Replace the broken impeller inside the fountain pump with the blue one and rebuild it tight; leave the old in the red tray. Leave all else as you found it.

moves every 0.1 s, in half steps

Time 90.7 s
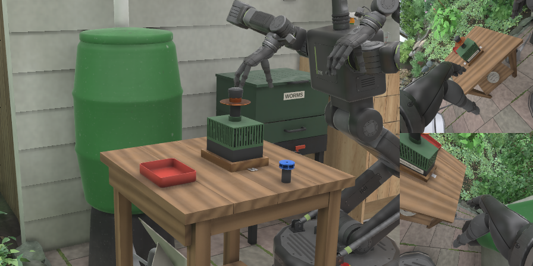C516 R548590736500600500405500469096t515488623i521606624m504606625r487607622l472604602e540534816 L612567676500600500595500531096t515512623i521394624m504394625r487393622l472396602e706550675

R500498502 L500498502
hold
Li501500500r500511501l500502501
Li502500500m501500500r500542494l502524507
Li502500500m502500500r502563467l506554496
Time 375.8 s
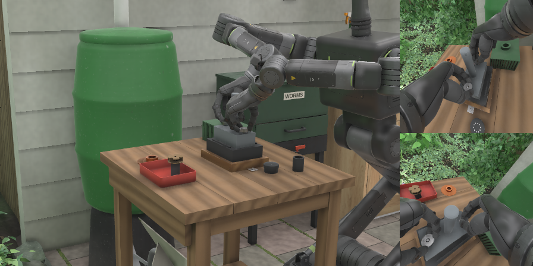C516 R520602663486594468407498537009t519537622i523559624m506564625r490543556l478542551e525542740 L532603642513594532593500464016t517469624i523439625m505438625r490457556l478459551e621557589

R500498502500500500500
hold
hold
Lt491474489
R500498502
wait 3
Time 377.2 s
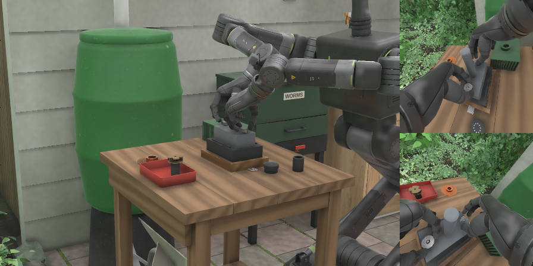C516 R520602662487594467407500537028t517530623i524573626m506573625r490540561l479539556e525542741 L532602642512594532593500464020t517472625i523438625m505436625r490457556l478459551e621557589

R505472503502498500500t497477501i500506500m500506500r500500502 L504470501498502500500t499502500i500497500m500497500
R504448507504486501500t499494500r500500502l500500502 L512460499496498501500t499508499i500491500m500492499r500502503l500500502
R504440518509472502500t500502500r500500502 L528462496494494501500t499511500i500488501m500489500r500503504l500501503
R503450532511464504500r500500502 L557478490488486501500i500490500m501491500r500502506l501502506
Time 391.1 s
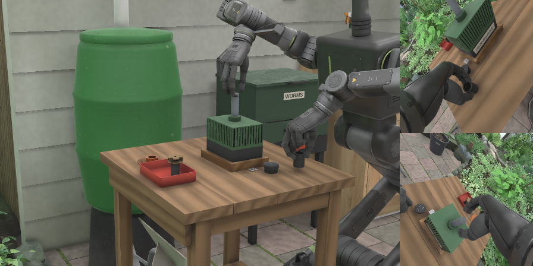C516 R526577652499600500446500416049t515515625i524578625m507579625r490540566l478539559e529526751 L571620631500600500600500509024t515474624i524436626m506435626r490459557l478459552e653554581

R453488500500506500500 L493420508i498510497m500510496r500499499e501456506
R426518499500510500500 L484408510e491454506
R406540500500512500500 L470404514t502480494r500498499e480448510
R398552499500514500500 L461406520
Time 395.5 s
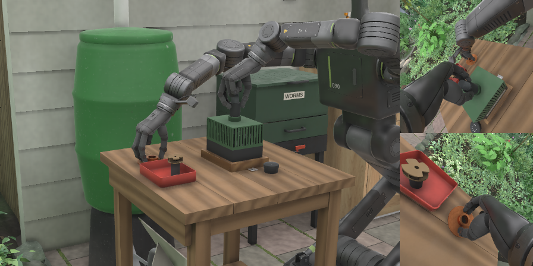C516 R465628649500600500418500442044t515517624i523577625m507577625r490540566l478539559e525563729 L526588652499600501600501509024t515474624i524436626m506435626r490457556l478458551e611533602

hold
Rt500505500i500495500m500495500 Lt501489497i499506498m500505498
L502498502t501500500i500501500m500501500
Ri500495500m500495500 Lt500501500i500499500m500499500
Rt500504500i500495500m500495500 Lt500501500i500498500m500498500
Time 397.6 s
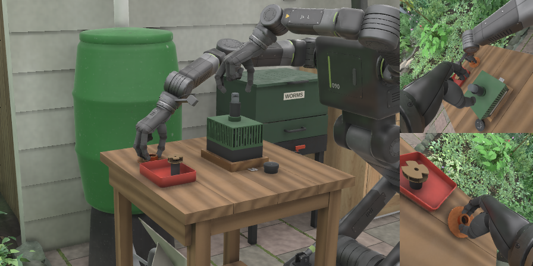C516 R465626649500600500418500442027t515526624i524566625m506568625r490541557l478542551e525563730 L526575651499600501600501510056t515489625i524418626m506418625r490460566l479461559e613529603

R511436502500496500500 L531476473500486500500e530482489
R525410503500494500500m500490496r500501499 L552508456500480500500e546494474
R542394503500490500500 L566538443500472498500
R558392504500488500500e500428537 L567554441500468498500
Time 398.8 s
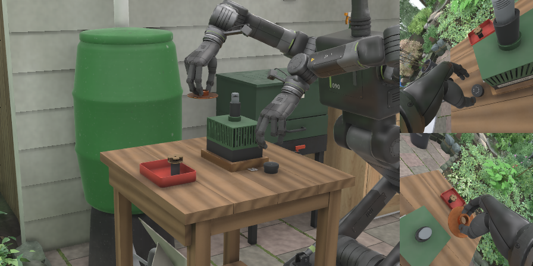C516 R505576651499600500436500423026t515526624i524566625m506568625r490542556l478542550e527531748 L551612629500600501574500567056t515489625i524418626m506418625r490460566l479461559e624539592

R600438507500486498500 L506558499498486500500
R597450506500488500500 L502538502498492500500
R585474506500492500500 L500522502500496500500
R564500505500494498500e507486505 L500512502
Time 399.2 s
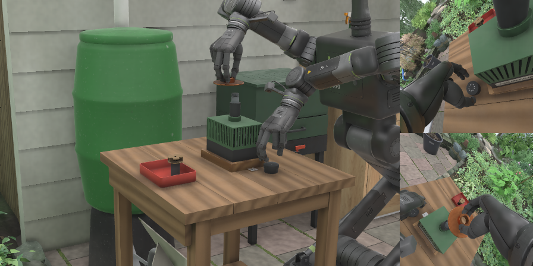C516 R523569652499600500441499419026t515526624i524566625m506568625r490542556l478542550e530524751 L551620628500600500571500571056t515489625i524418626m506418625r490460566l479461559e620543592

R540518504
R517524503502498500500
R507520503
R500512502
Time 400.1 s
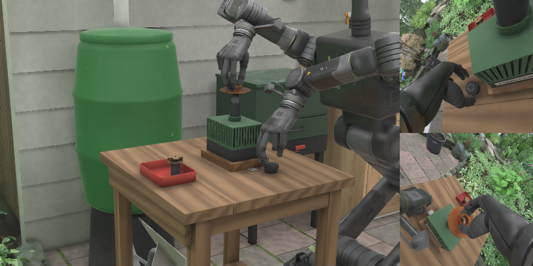C516 R526574652500600500443500418026t515526624i524566625m506568625r490542556l478542550e530525751 L551620628500600500571500571056t515489625i524418626m506418625r490460566l479461559e620544592

R502504500 L502520500t501491499i500503499m500504499r500500499l500500499
R502510500 L502524500t500497500i500501500m500501500r500500501l501500500
R500518502 L500520500t500502500r500500501
R500526502 L500514502i500499500l500500501
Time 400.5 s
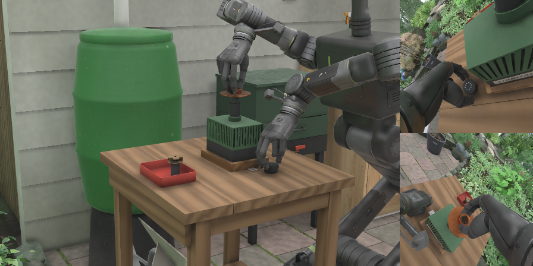C516 R526577652500600500443500418026t515526624i524566625m506568625r490542556l478542550e529526751 L551625628500600500571500571052t515486624i524419626m506419625r490460566l479461559e619547592

R500530502 L500506502
R502524502 Lt500501500
R503516503 L502500502
R502508502
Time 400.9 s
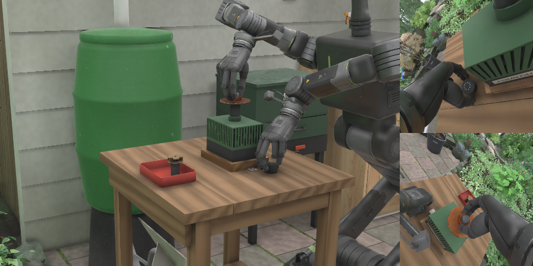C516 R526582652501600500443500418026t515526624i524566625m506568625r490542556l478542550e528528751 L551626628500600500571500571053t515487624i524419625m506419625r490460566l478461560e619548592

R500504502 L502498502
hold
hold
hold
R502498502t500509498i499496499m500495498 Lt500495500i500505500m500505500
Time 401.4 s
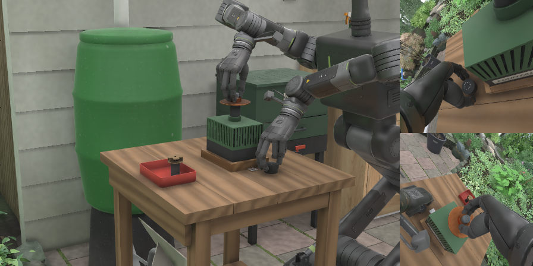C516 R526583652501600500443500418027t515526624i524566625m506568625r490542556l478542550e528529751 L551626628500600500571500571053t515487624i524419625m506419625r490460566l478461560e619548592

Rt500499500i500499500m500499500
Ri500501500m500501500 Lt500495500i500505500m500505500
Rt500499500i500502500m500502500 Lt500496500i500505500m500505500
Rt500499500i500503500m500502500 Lt500496500i500505500m500505500
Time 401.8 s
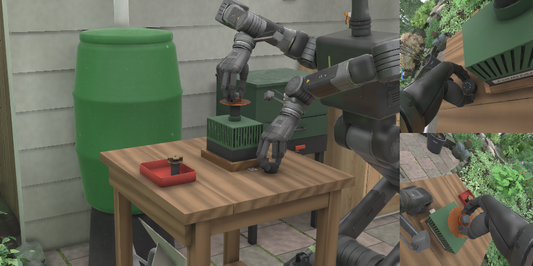C516 R526583652500600499443500418031t515523624i524568625m506570625r490542556l478542550e528529751 L551626628500600500571500571040t515481624i524426625m506426625r490460566l478461560e619548592

Rt500498500i500503500m500503500 Lt500496500i500505500m500505500
Rt500493500i500508500m500507500r500500503l500499503 Lt500500499i500501500m500500501
Rt500494500m500506500r500499504 Lt501492499i500503499m500502499r500500499l500500499
Rr500497504l501498506 Lt501484497i499506499m500506498r500500497l501500497
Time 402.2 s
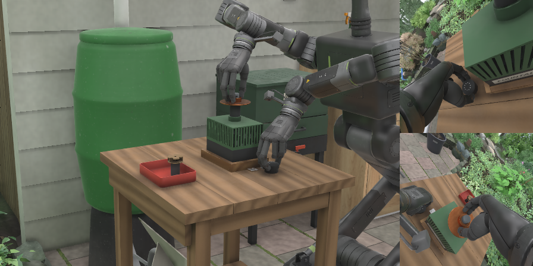C516 R526583652501600500443500418044t515517624i524576625m506576625r490542559l478541553e528529751 L551626628500600500571500571037t515480624i524428625m506428625r490460566l478461559e619548592

Rt500499500r500499505l500499503 Lt501479496i499510498m500509497
R500488502r500499504 Lr500500497l501499497
R500472502r500501503l500500502 Lt501480496i499512498m500511497r500500497l501500497
R499454506r500500502e509480506 L500496502r500500497l500500498
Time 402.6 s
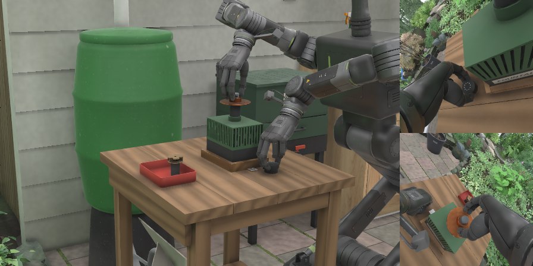C516 R526580652500600499443500418045t515517624i524577625m506577625r490540564l478540557e528528751 L551626628500600500571500571036t515479624i524429626m507428625r490460561l479461555e619548592

R498444511r500500502e510478510 L500492502t502480495r500500497l500500498
R489446533l501500502e507482531 L500482502498498500500
R475456563e499496562 L502468502498496500500i499510497r500499497l500499498
R462470592e496506589 L500446502500488500500
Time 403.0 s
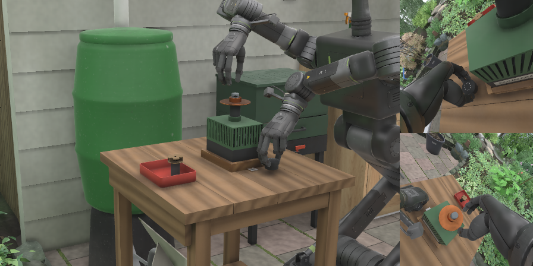C516 R524571657500600500443500418045t515517624i524577625m506577625r490540566l479540559e530524757 L551623628500600500570500572035t515479624i524429626m507429625r491459559l479460553e619546592

R455482608l500499501e497518601 L499420504500478500500
R454490612e501526602 L495406507500470500500i498510498m499510497r499499498l500499498e490446521
R452492610e505530601 L496406509500466500500e488446529
R454496610e510534596 L492414510500464500500
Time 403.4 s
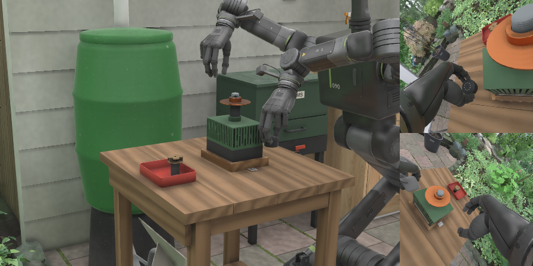C516 R513568681500600499443499418045t515517624i524577625m506577625r490540566l479539560e530529778 L550605629500600500553500585035t515479624i524429625m506429625r490458556l478459551e618537596

R454496610e516536593 L488418511500462500500
R455500608e521538588 L485426515500462498500
R455500606 L484428520500462498500
R461500594 L480432523500462500500
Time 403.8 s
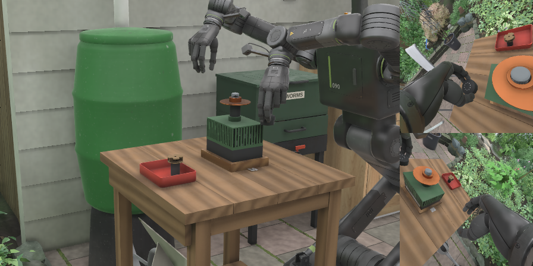C516 R505569700500600499443500418045t515517624i524577625m506577625r490540566l479539560e534537796 L547592632500600500532500595035t515479624i524429625m506429625r490458556l478459551e613529603

R469498576 L476436523500462500500e465456558
R479498556502498502500 L473438526500462500500e467442575
R487498535 L469440529498464500500e471438584
R492498522 L466442534498464500500e464460581
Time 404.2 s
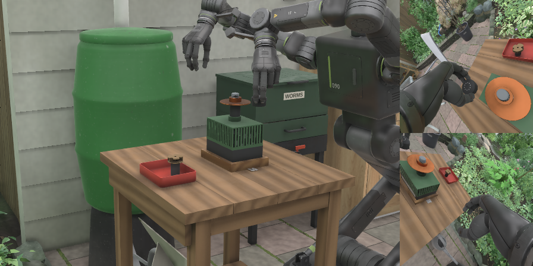C516 R499569713500600500443500418045t515517624i524577625m506577625r490540566l479539560e537542805 L541579638500600500504500600035t515479624i524429625m506429625r490458556l478459551e606519617

R496498511 L461444539500462500500e454484579
R499498504 L454450545500462500500e445506577
R502498502 L449456550500464502500e437522581
L451472549500470502500
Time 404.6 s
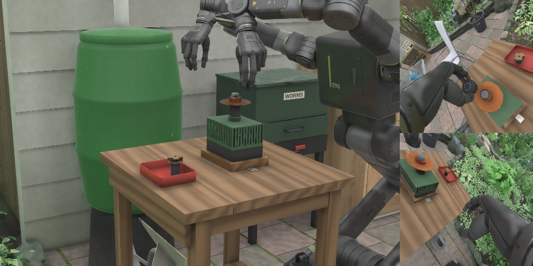C516 R499569715500600500443500418045t515517624i524577625m506577625r490540566l479539560e538542805 L531569648500600500479500598035t515479624i524429625m506429625r490458556l478459551e596518632

L460492541500478502500
L475510526500486500500
L490518510500492500500e483512528
L500516502e492508510
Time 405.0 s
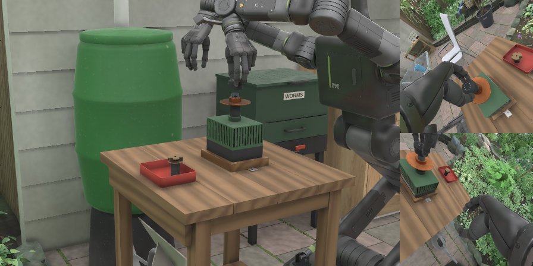C516 R499569715500600500443500418045t515517624i524577625m506577625r490540566l479539560e538542805 L526571652501600500469500595035t515479624i524429625m506429625r490458556l478459551e589523642

L502508500500498502500
L502504500
hold
R502498500 L504500499
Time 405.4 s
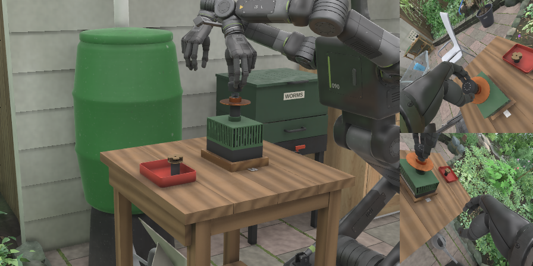C516 R499569715500600500443500418045t515517624i524577625m506577625r490540566l479539560e538542805 L526572653500600500469500595035t515479624i524429625m506429625r490458556l478459551e589523642

hold
hold
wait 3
R503498497 L503496497
hold
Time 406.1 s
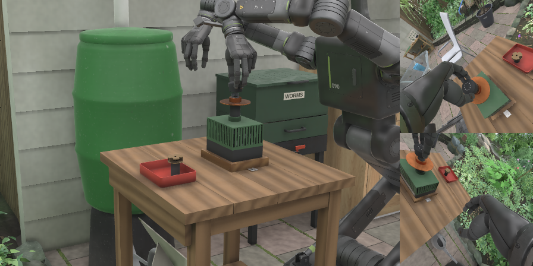C516 R499569715500600500443500418045t515517624i524577625m506577625r490540566l479539560e537542805 L526573652500600500469500595035t515479624i524429625m506429625r490458556l478459551e589523642

hold
L504498499
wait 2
L504500499
L505502497
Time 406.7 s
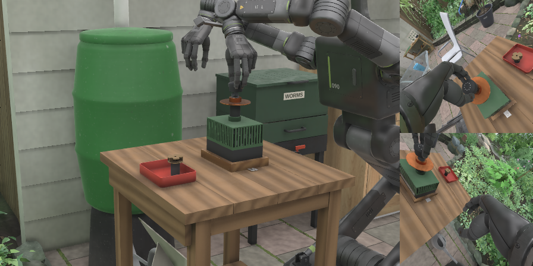C516 R499569714500600500443500418045t515517624i524577625m506577625r490540566l479539560e537542805 L526573652500600500469500595035t515479624i524429625m506429625r490458556l478459551e589523642

L505506497
L503508497
L502510500
L502510500
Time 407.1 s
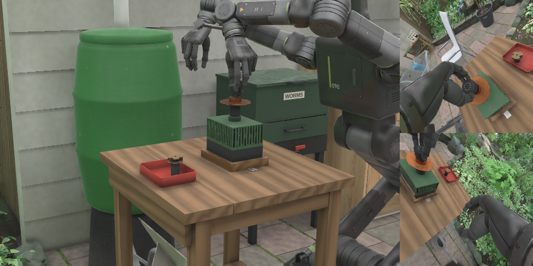C516 R499569714500600500443500418045t515517624i524577625m506577625r490540566l479539560e537542805 L526575652500600500469500595035t515479624i524429625m506429625r490458556l478459551e589524641

L504508499e491512498
Le493510497
hold
hold
L504500501
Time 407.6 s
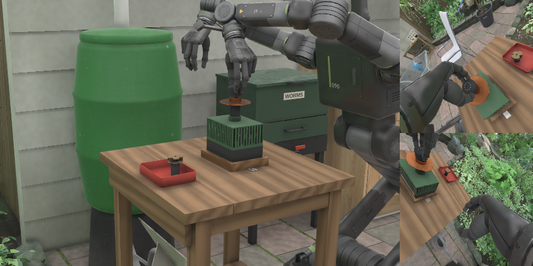C516 R499569714500600500443500418045t515517624i524577625m506577625r490540566l479539560e537542805 L526575652500600500469500595035t516479624i524428626m506429625r490458556l478459551e588525640

L502500502500504500500
L502500502500516500500e498508490
L502500502500534500500e504512471
L502500502500556500500t499480495i499511497r500499500l500499500
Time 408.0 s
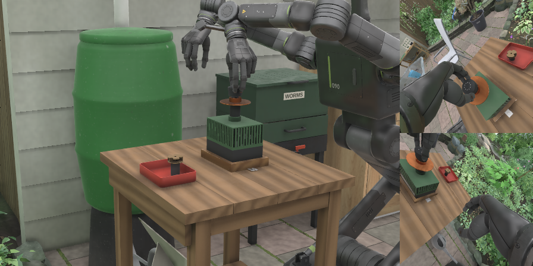C516 R499569714500600500443500418045t515517624i524577625m506577625r490540566l479539560e537542805 L526576652500600500483500599035t516479624i524428626m506429625r490458556l478459551e589526637

L502500502500578500500e535476452
L502500500500598500500
L502500502500612500500
L502500502502618500500
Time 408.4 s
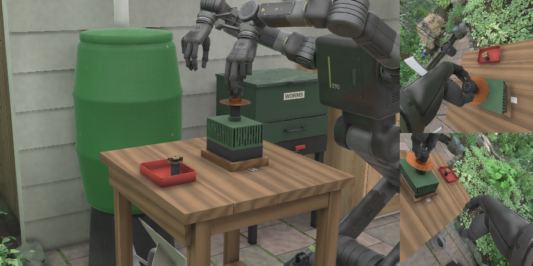C516 R499569714500600500443500418045t515517624i524577625m506577625r490540566l479539560e537542805 L526576652500600499540500592035t515479624i524428625m506428625r490457556l478458551e597523625

L504500499502620500500
L504500501502622500500e556536408
L504500501500620500500
L504500501500616502500
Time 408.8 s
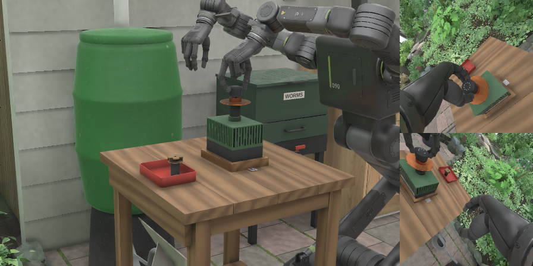C516 R499569714500600500443500418045t515517624i524577625m506577625r490540566l479539560e537542805 L526576652501600499597500524035t514479624i524428625m506428625r490457556l478458551e608529607

L504500499502612502500e529562445
L502500500502608500500t503481496m500511496
L502500500502608500500
L502500502502608500500e470588494
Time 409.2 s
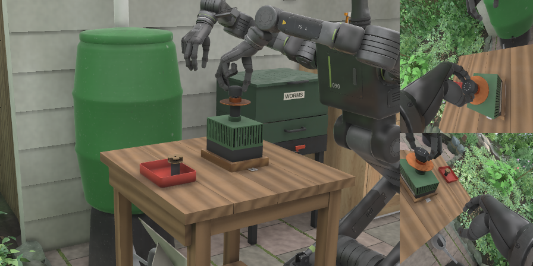C516 R499569714500600500443500418045t515517624i524577625m506577625r490540566l479539560e538542805 L526576652500600499592499461035t514479624i524429625m506429625r490457556l478458551e611541598

L502500500502612500500
L502500500500610500500
L504500501500600500500
L504500501500584500500
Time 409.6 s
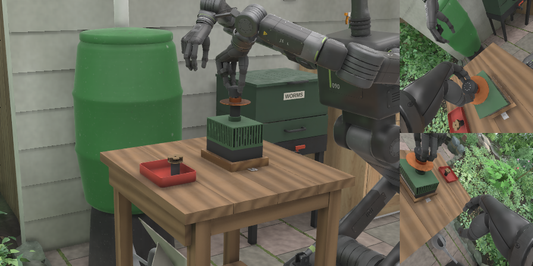C516 R499569714500600500443500418045t515517624i524577625m506577625r490540566l479539560e538542805 L526576652500600500536500407035t515480624i524429625m506429625r490457556l478458551e602553604

L504500501502566500500t500479495
L504500501500544500500
L504500501500522500500
hold
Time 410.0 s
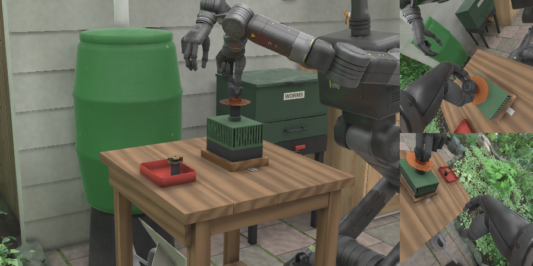C516 R499569714500600500443500418045t515517624i524577625m506577625r490540566l479539560e538542805 L526576652500600500510500401035t515480624i524429625m506429625r490457556l478458551e595553610

hold
L502498500t501483497i499508499m500507498
L502498500500496500500t500494499i500503499m500503499
L502498500500482500500t500501500i500499500m500499500
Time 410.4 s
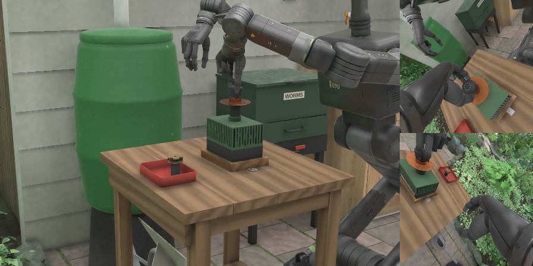C516 R499569714500600500443500418045t515517624i524577625m506577625r490540566l479539560e538542805 L526576652500600500511500401036t515480625i524429625m506429625r490457556l478458551e595553610

L504498499500464500500t500501500
L504498499498442500500t500501500i500498500m500498500
L504498499500424500500t501501500i500497500m500498500e549490453
L504498499500406500500t501504500i500495500m500495500r500500501l500500501
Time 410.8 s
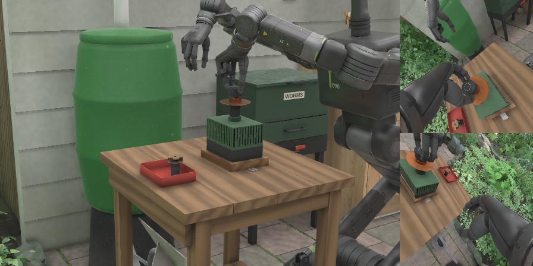C516 R499569714500600500443500418045t515517624i524577625m506577625r490540566l479539560e538542805 L526576652500600499545499410041t514483625i524427625m506427625r490457556l478458551e601553603

L504496499500396502500t501505500i500494500m500494500r500500503l501502503
L502498500500394502500t500504500i500495500m500495500r500501503l501503504
L502496500500394502500t500501500r500502506l500501504e529446492
L502498500502394500500l500500502
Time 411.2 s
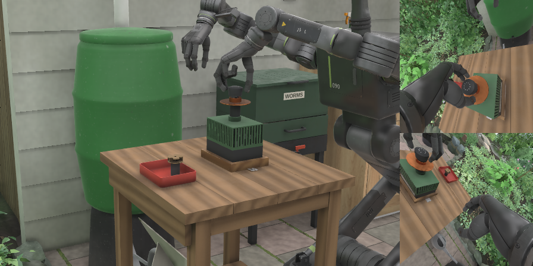C516 R499569714500600500443500418045t515517624i524577625m506577625r490540566l479539560e538542805 L526576652500600499595500469052t515487625i524420625m506420625r490459562l478460556e610545598

L502496502502392500500r500500504l500500502
L502496502500388500500r500500502e479436543
L502496502500384502500r500500502l500500502
L502496500500380502500r500500502
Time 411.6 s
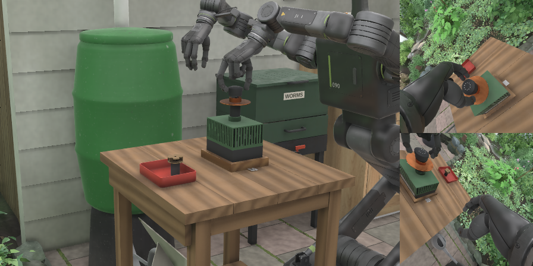C516 R499569714500600500443500418045t515517624i524577625m506577625r490540566l479539560e538542806 L526575652500600500594500534052t515487625i524420625m506420625r490459564l478460557e607533605

L502500500500378500500r500500502e437464589
L502498498500380498500l501500501
L502500500500378498500e443466608
L504498501500384500500e451474605
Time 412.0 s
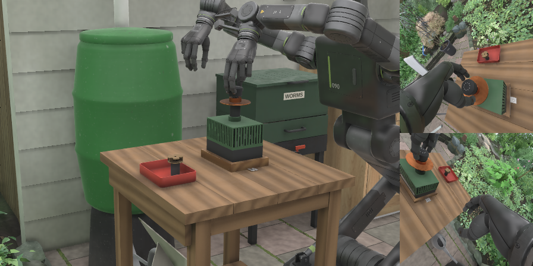C516 R498569714500600500443500418045t515517624i524577625m506577625r490540566l479539560e537542805 L526576652500600500529500596052t515487625i524420625m506420625r490459566l479460559e596527623

L504494501498396500500l500501501e451504588
L504498501500414500500e457520568
L504502499502434500500e471508557
L503498497500456500500e488490548
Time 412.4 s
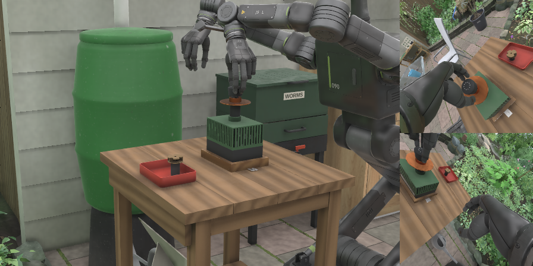C516 R499569714500600500443500418045t515517624i524577625m506577625r490540566l479539560e537542805 L526576652500600500474500597052t515487625i524420625m506420625r490459566l478461560e588527637

L504496499500478500500
hold
hold
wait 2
Lt500498500i500501500m500501500
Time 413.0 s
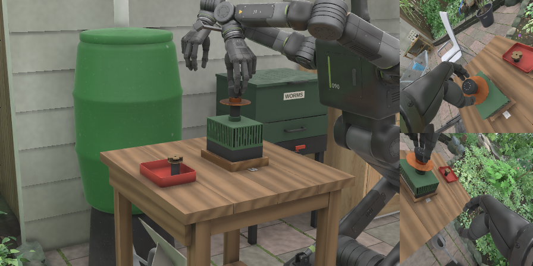C516 R499569714500600500443500418045t515517624i524577625m506577625r490540566l479539560e537542805 L526576652500600500469500595052t515487625i524420625m506420625r490459566l478461560e588526641

Lt500492500i500507500m500507500
L502498500500502500500i500508501m500508501
L502498500500504500500t501494499i499502500m500502500r500500499l501500499
L502500500500516500500t501488498i499505499m500504499r500500497l501499498
